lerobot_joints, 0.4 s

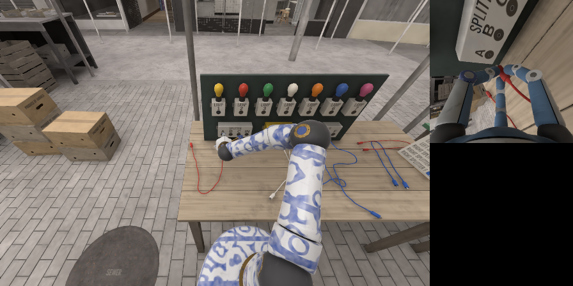R joints 26 58 51 112 36 -50 122, 681 104 108, 82 1 -57, -57 1 -82, 12, tips 0 -11 145, 13 6 146, -15 6 146. Torso joints 568. Base. Head 0 46. Camera 21 151 774, 70 0 -72, 0 -100 0
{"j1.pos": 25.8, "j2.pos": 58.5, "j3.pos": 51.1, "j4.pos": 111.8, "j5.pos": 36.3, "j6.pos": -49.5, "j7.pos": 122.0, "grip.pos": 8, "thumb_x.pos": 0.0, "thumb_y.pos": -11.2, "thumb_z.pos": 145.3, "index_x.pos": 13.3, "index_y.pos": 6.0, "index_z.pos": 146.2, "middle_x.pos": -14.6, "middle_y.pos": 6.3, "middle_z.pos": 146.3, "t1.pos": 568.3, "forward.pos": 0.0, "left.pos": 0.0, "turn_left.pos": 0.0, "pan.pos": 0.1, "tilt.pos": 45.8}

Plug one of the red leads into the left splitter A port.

{"j1.pos": 25.6, "j2.pos": 58.7, "j3.pos": 50.9, "j4.pos": 110.3, "j5.pos": 36.9, "j6.pos": -48.2, "j7.pos": 121.1, "grip.pos": 0, "thumb_x.pos": 0.0, "thumb_y.pos": -8.2, "thumb_z.pos": 143.3, "index_x.pos": 4.3, "index_y.pos": 3.0, "index_z.pos": 141.2, "middle_x.pos": -4.6, "middle_y.pos": 2.3, "middle_z.pos": 141.3, "t1.pos": 568.3, "forward.pos": 0.0, "left.pos": 0.2, "turn_left.pos": 0.0, "pan.pos": 0.1, "tilt.pos": 45.8}
